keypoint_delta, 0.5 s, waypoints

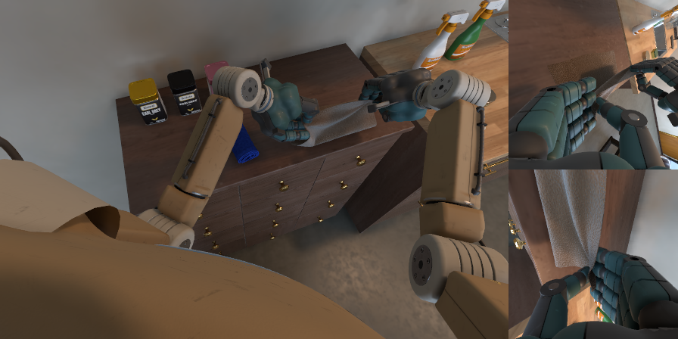R 360 553 547, -9 72 68, -26 -68 69, 0, tips 0 -12 180, 43 5 183, 14 5 183, -14 5 183, -43 5 183. L 129 553 467, 62 72 31, 77 -63 -6, 0, tips 0 12 179, 43 -5 183, 14 -5 183, -14 -5 183, -43 -5 183. Camera 1613, 0 87 49, 100 0 0

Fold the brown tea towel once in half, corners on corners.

R484527511508496506509496505t500531482i500487494m500487494r500487494l500487494 L486523529500499499500500496t500472485i500513494m500513494r500513494l500513494
